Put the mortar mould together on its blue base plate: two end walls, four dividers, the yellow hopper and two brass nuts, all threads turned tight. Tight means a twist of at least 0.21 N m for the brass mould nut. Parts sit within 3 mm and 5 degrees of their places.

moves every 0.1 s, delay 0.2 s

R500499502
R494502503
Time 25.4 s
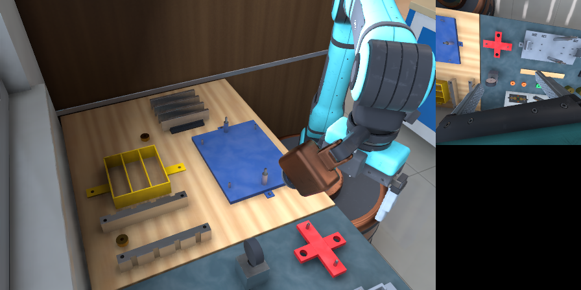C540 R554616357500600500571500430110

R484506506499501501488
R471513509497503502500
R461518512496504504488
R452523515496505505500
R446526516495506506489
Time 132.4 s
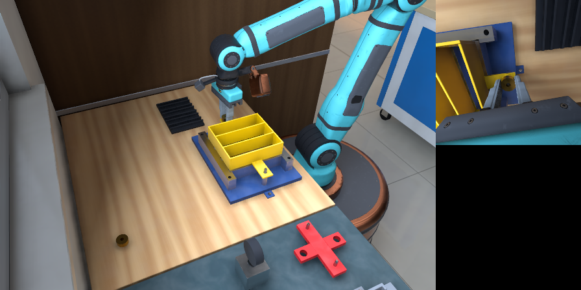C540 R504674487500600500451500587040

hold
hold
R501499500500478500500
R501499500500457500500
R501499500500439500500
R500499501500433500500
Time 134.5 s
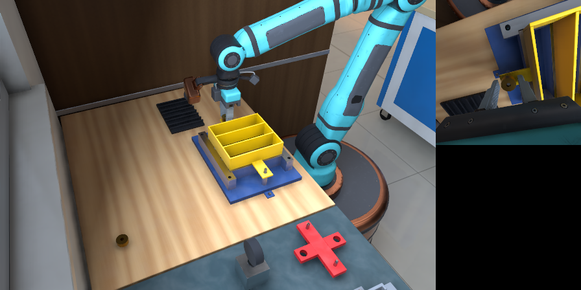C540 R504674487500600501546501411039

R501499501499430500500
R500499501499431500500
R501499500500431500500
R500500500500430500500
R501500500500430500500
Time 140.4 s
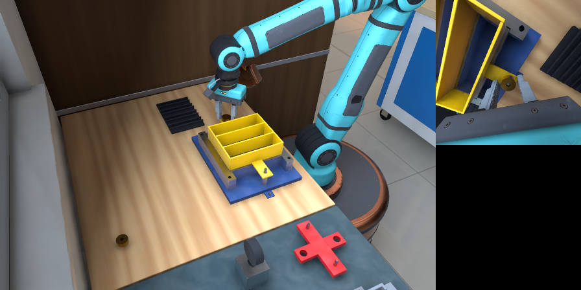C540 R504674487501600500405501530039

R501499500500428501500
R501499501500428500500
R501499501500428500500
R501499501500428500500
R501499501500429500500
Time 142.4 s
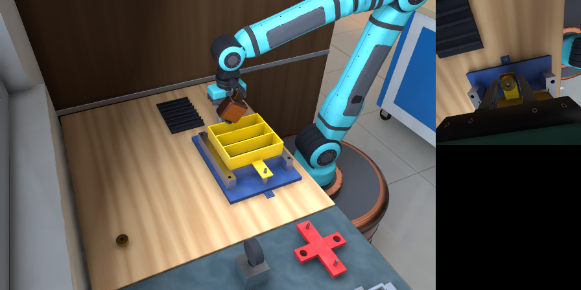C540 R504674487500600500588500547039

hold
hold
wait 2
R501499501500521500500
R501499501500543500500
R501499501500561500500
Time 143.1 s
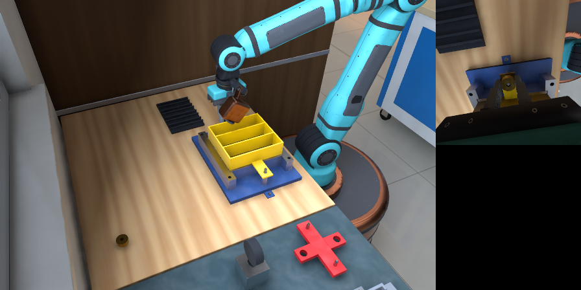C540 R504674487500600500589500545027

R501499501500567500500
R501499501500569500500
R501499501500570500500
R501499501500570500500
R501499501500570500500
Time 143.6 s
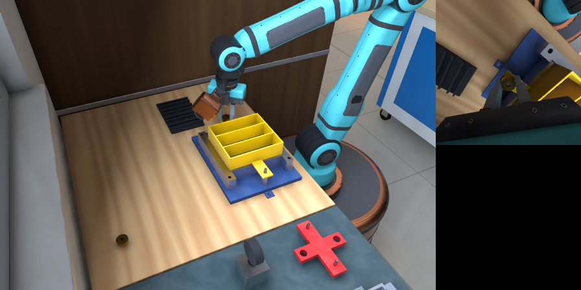C540 R504674487500600500589500455027

R501499501500570500500
R501499501500570500500
R501499501500571500500
R501499501500571500500
R501499501500570500500
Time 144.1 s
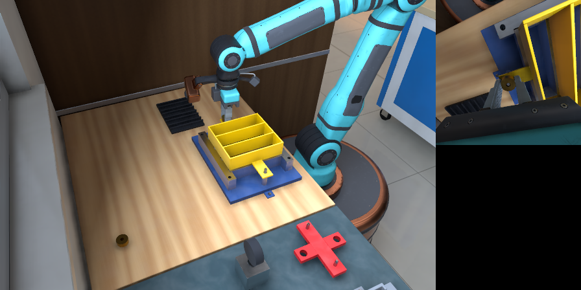C540 R504674487500600500509500400027

R501499501500570500500
R501499501500570500500
R501499501500570500500
R501499501500570500500
R501499501500567500500
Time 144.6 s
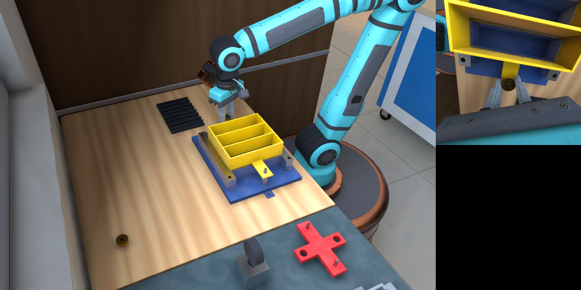C540 R504674487500600500426500433027

R501499501500564500500
R501499501500557500500
R501499501500550500500
R501499501500543500500
R501499501500537500500
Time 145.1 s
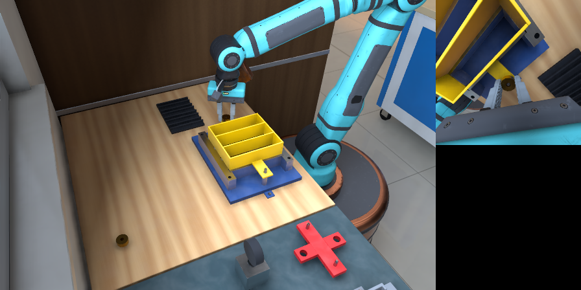C540 R504674487500600500402500519027

R501499501500531500500
R501499501500526500500
R501499501500521500500
R501499501500516500500
R501499501500510500500
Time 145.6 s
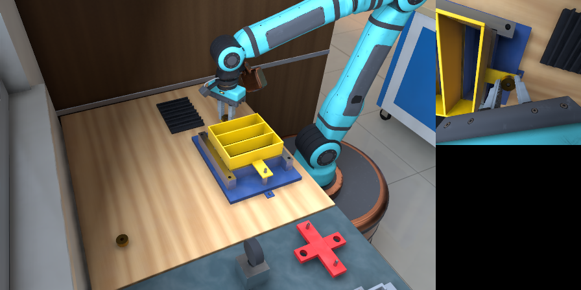C540 R504674487500600500422500563027

hold
hold
hold
R501499501500502500500
R501499501500505500500
R501499501500508500500
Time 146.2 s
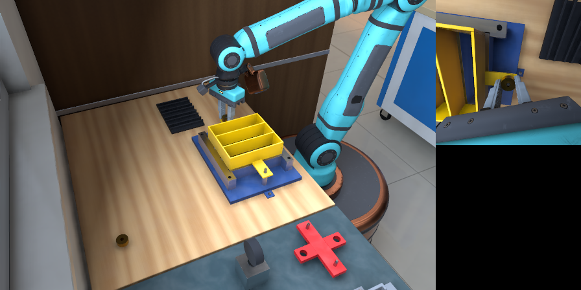C540 R504674487500600500430500571027

R501499501500507500500
hold
hold
hold
R501499501500501500518
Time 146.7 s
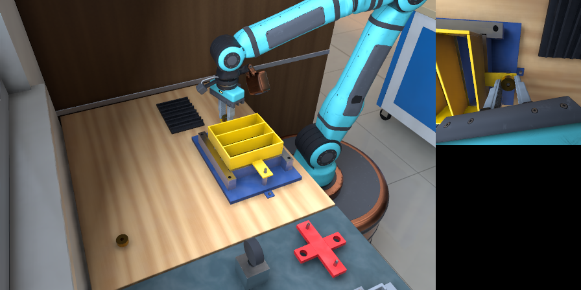C540 R504674487500600500435500576027

hold
hold
hold
hold
hold
R500487500500499500500
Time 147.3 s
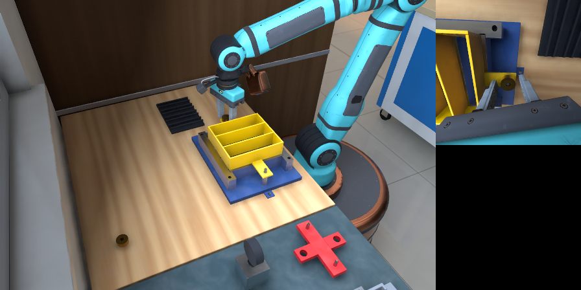C540 R504674487500600500436500576045

R500474499500495500500
R498462496500482500500
R497457493500467500503
R492459487500456499500
R489464481500451499500
R485473475500450499500
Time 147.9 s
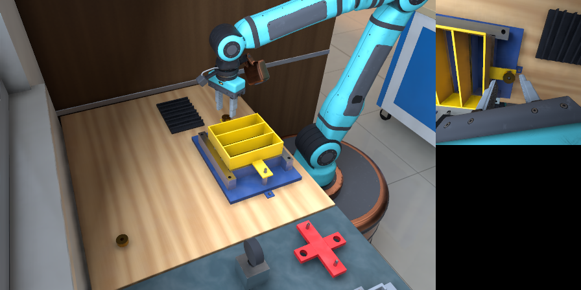C540 R503664486500600500424500565048

R483481471499450499500
R482488469499451499500
R481493468499451500500
R482496468500451500500
R482498469500450500500
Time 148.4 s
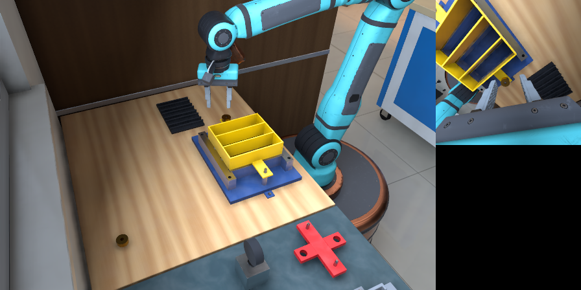C540 R497653476502600500400502498048

R482499469500450500500
R482499470500450499503
R482499470500451500500
R482499471500451500500
R482499471500451500500
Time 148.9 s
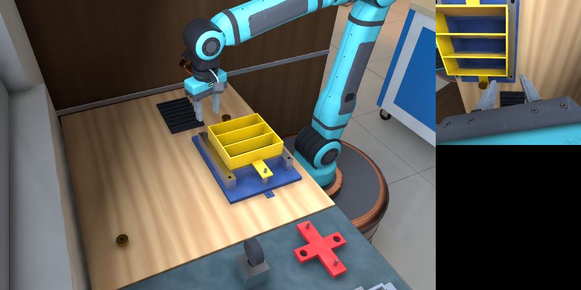C540 R488653461502600503431504427051

R482499471500451500500
R482499470500451500500
R482499470500451500500
R482499470500450500500
R482499470500450501500
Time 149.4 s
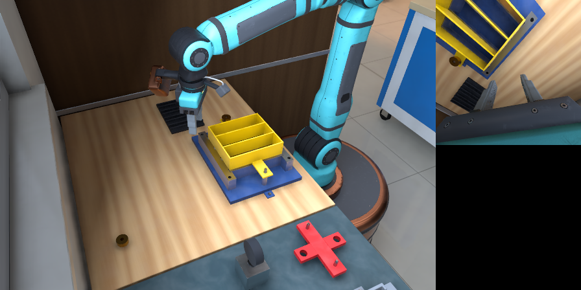C540 R481653448500600504496504400051

R482499469500450501500
R482499469500451501503
R480499468500451501500
R480499468500451501500
R480499467500451501500
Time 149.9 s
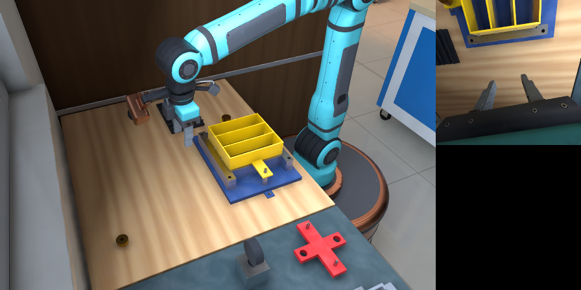C540 R473653435497600504563505423054

R480499466500450501500
R479499463500450501500
R477499462500451501500
R475499459500455501500
R473499455499462500500
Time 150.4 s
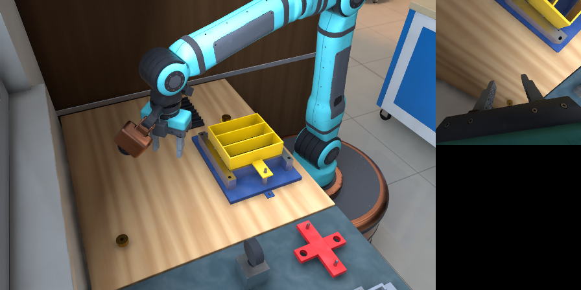C540 R464653421493600501599507484054

R470499449499475500500
R467500444
R466506443
R466515444500499500500
R471531452
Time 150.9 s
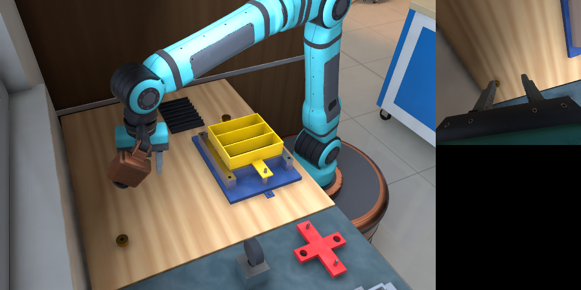C540 R452653400494600498596507526054

R476544462
R484551475
R490550485
R495542493
R498532497
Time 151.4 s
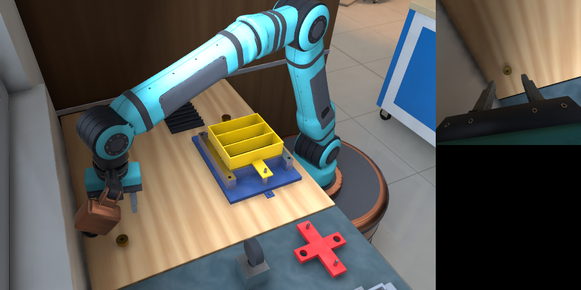C540 R441668383494600499596506527054

R500519499
R501509500
hold
hold
hold
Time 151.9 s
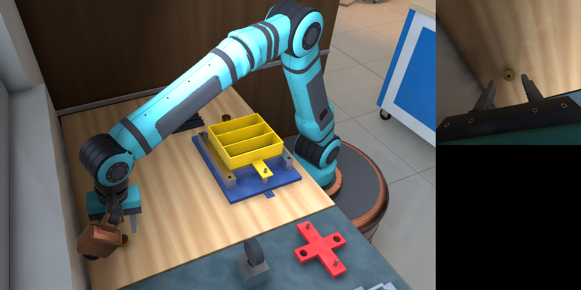C540 R440679381494600498596507527054

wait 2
R500506500
R500514500
R500521500500500501500
R501522500
R501518500
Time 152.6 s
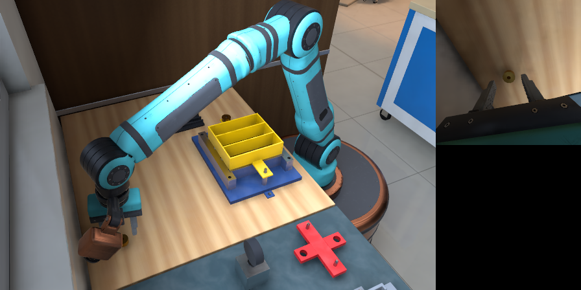C540 R440683381494600498596507527054

R501513500
R501508500
hold
hold
R500499500500500500460
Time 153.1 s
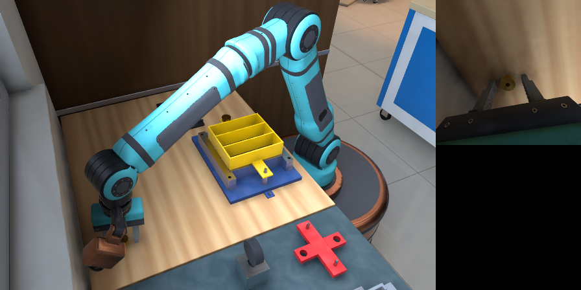C540 R440689381493600498596507527054

R500499500500500500460
R500499500500500500460
R501498501500500500490
R501498501500500500490
R501498501500500500490
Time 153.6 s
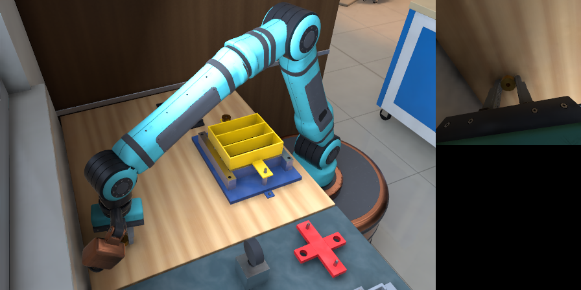C540 R440689381493600498596507527030

hold
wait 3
R502487500499499500500
R504474501499496500500
R509459504500490500500
R517451508500483500500
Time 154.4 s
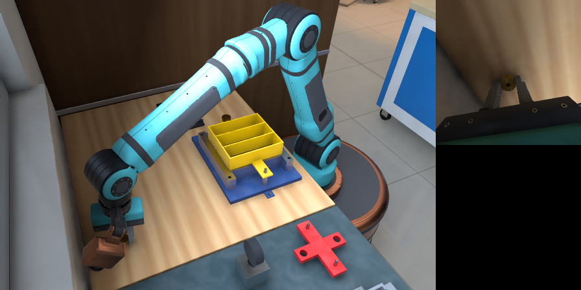C540 R440686381493600498596507528030

R529450513501476499500
R540453519501471499500
R549462525501468499500
R555471528501466499500
R559480530501465499500
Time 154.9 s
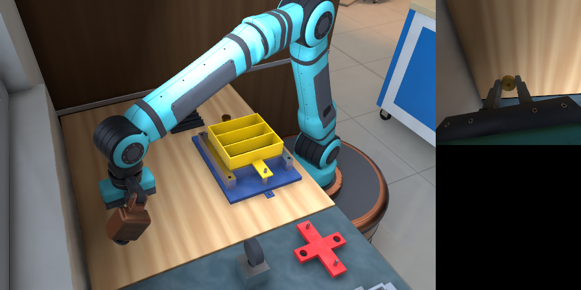C540 R450669385494600497584507554030

R562487531501464498500
R563492532501463498500
R563494533502463498500
R563495533502462499500
R563495533502462499500
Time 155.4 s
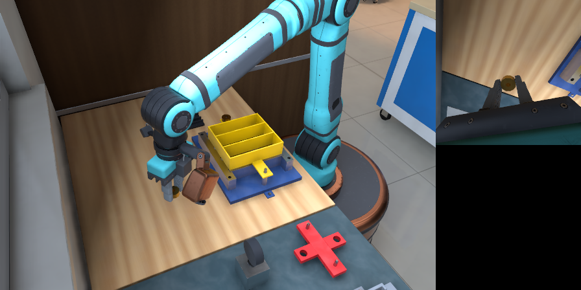C540 R477662400498600496541505591030

R563495532502462499500
R563495533502463499500
R563496533502464500500
R563497533501465500500
R562500533501466500500
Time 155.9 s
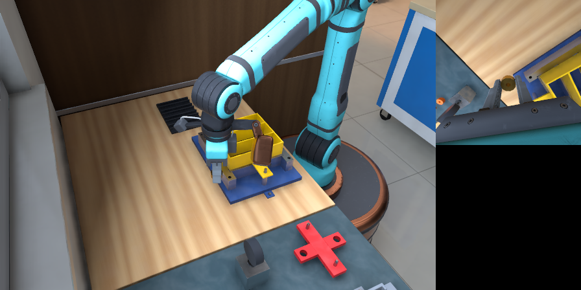C540 R503660413500600497488502599030

R560504532502468499500
R554511529502472499500
R546517524501476500500
R532522517501483500500
R519522510500489500500
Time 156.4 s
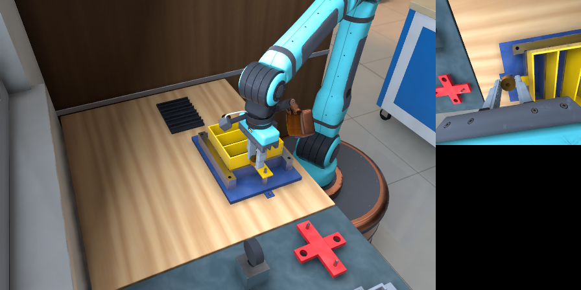C540 R524662425500600499449501586030

R508516505
hold
R501502501
hold
hold
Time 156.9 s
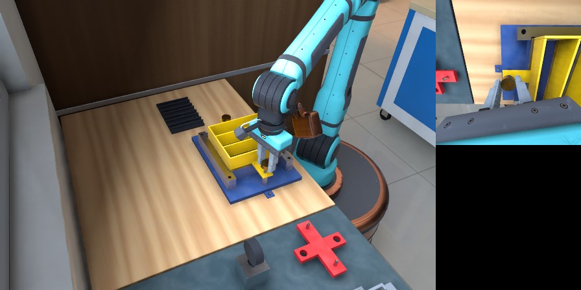C540 R530669428500600499438501579030

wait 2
R501499501501500500500
R500500502
R500501502
R500504502
R501505501
R501506501
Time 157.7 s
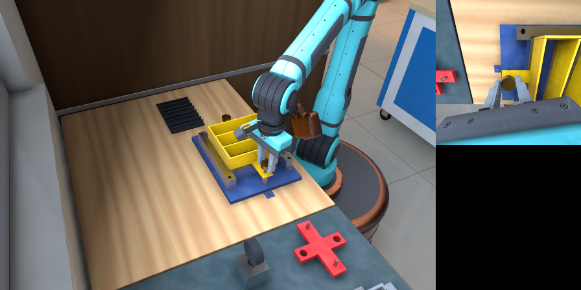C540 R530670429500600500438500579030

R501505501
R500505501
R500504501
R500504500
hold
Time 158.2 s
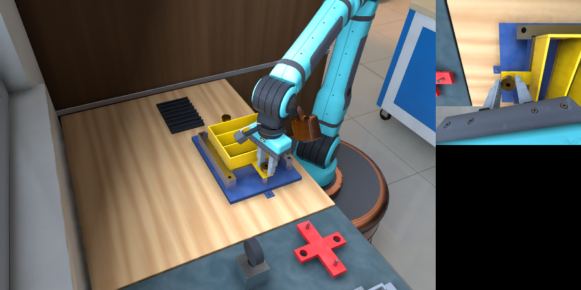C540 R530672429500600500438500579030

R501501501
hold
hold
R501500501500520500500
R501500501500541500500
R501500501500560500500
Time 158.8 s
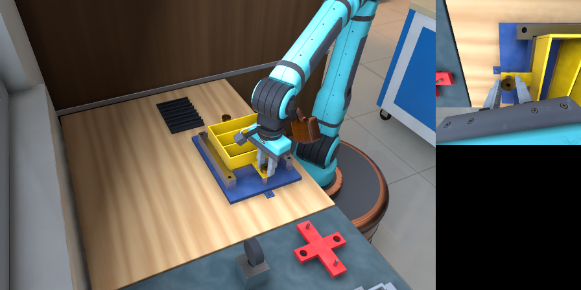C540 R530673429501600500439500579029

R501500501500567500500
R501500501500570500500
R501500501500571500500
R501500501500572500500
R501500501500572500500
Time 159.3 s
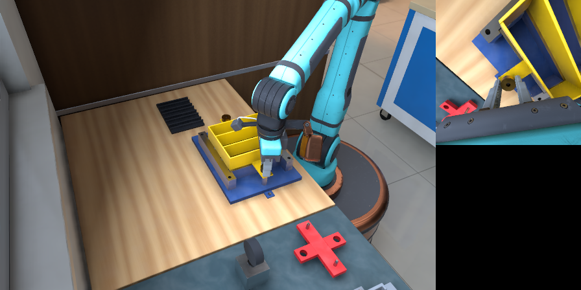C540 R530673429500600500510500600029

R501500501500572500500
R501500501500572500500
R501500501500572499500
R501500501500572499500
R501500501500572499500
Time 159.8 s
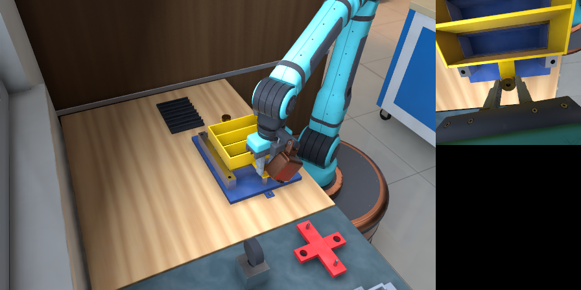C540 R530673429500600500591500542029

R501500501500572500500
R501500501500572500500
R501499501500571500500
R501499501500571499500
R501499501500572499500
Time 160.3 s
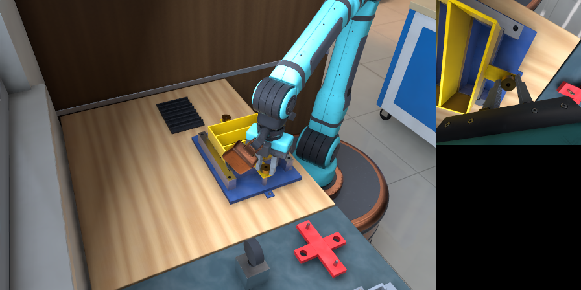C540 R530673429500600499576500435029

R501499501500572499500
R501499501500572500500
R501499501500571500500
R501499501500571500500
R501499501500571500500
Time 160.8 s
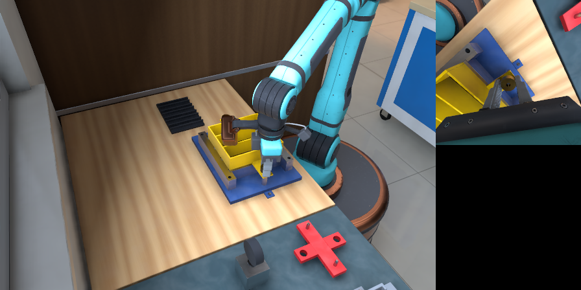C540 R530673429499600500482500402029

R501499501500571500500
R501499501500571500500
R501499501500572500500
R501499501500571500500
R501499500500562500500
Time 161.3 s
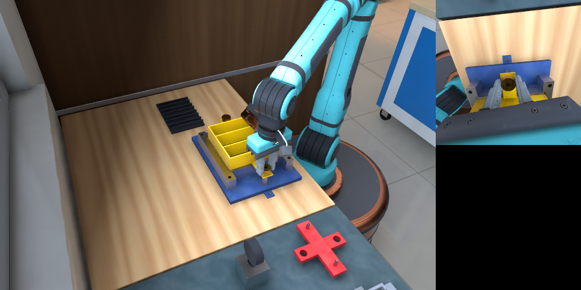C540 R530673429499600501406500465029

R501499500500549500500
R501499500500531500500
R501499501499516500510
hold
hold
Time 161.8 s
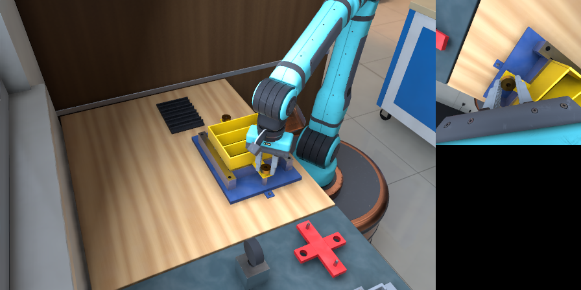C540 R530673429500600501407500536029

hold
hold
hold
R500499500500480500500
R500499500500460500500
R500499500500442500500
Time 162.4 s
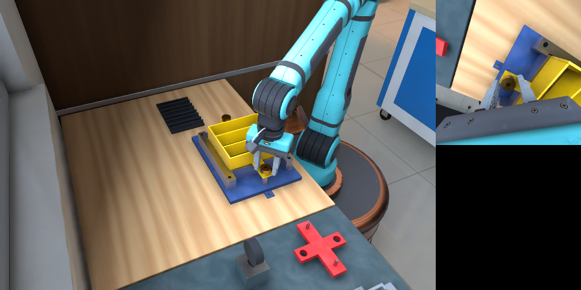C540 R530673429500600500407500537039

R501499501500434500500
R501499501500430501500
R501499501500429501500
R501499500500428501500
R501499500500428500500
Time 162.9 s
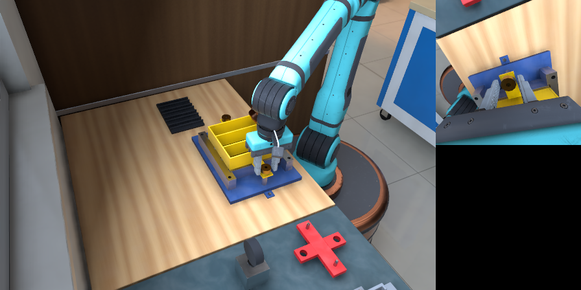C540 R530673429500600500415500448039

R500499500500429500500
R500499501500429500500
R500499501499429501500
R501499501499429501500
R501499501499429500500
